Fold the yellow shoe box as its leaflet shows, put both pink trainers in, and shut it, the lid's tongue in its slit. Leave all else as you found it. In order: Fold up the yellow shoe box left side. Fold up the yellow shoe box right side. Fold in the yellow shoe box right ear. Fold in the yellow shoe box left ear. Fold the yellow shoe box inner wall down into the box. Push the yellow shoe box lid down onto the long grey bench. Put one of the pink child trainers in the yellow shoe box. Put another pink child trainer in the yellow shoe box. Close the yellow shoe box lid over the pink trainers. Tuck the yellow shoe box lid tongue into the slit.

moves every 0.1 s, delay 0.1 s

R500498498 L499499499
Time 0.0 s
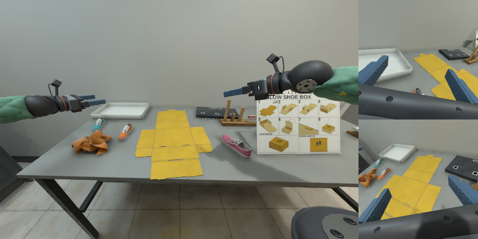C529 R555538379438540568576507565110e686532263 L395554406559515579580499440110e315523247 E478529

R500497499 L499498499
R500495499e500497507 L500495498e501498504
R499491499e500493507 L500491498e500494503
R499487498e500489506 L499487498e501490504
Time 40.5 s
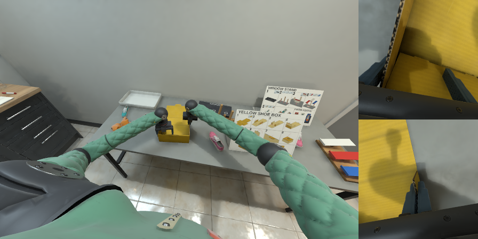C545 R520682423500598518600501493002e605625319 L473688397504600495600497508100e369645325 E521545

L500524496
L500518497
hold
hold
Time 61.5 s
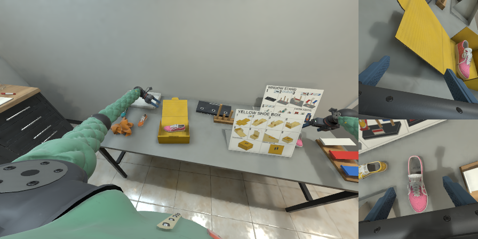C545 R730664391511591539596501471090e679594251 L453675476582555481499469405104e388619362 E521545

hold
hold
hold
R499500501
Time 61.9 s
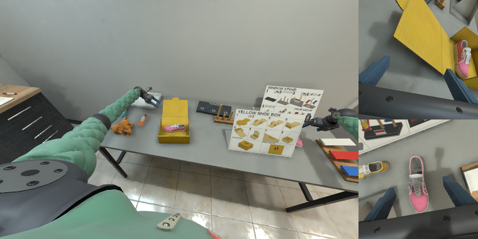C545 R729663392512591540596501471090e679594252 L453675477582555481499469405104e388619364 E521545

R498500501
R498499500
hold
hold
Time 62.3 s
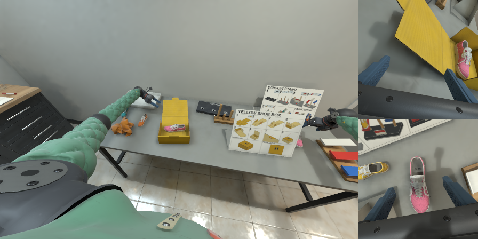C545 R729664393512591540596501471090e679595252 L453675476582555481499469405104e388619363 E521545

hold
R498516502501504502493
R496533504502508504488
R495539504501509504500
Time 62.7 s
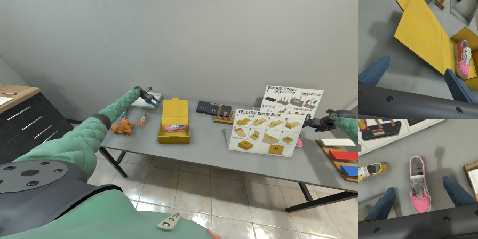C545 R728669394511591540594503467088e678596253 L453675477582555481499469405104e389619364 E521545

R497536502501507502495
R498534500501504501500
R498531498501502500460
R499519498500500500460
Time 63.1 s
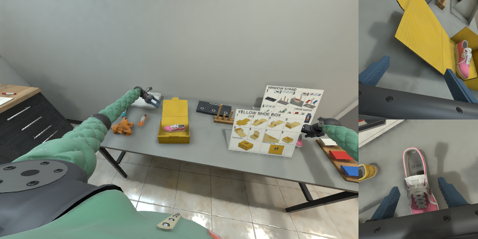C545 R727686395511591540591507459063e673603257 L453675476582555481499469405104e388619363 E521545

R500507499500500500460
R500503499500500500490
R500504499500500500490
R500504499500500500490
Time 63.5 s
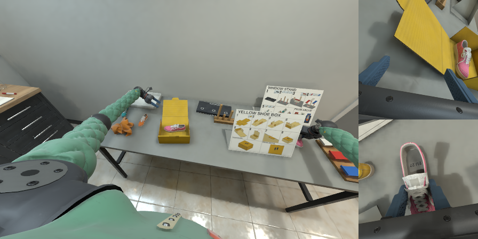C545 R728688395512591541591507459040e672606259 L453675477582555481499469405104e389619364 E521545

hold
hold
hold
R500479488
R500455476
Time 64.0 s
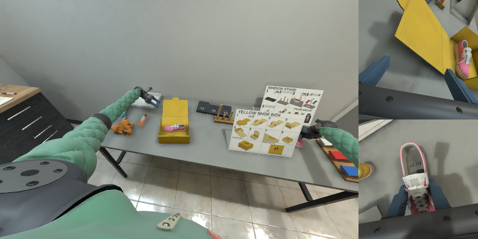C545 R728688395512591541591507459040e672606260 L453675477582555481499469405104e390619364 E521545

R502442462500498499500
R499447452500495499500
R500457443500493499500
R500465438499492499500
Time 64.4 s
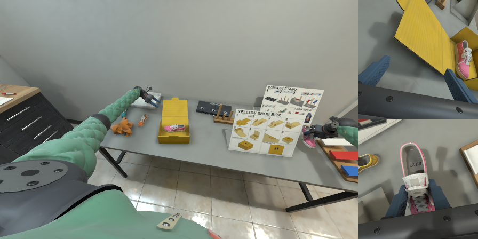C545 R727672383513591540592505460040e681595238 L453675476581555481499469405104e388619362 E521545

R495469438499491498500
R485471443499490498500
R468474452499488499500
R450478462499487499500
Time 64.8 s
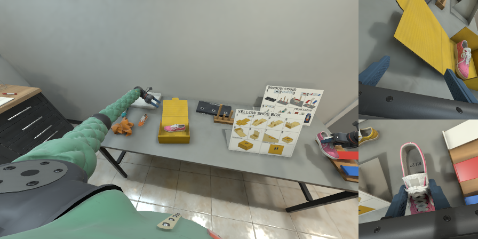C545 R724656355510591541596501474040e687584211 L453675477582555481499469405104e389619364 E521545

R437483476499487499500e501484478
R430488488499487500500
R430493499500488500500
R429496504500489500500
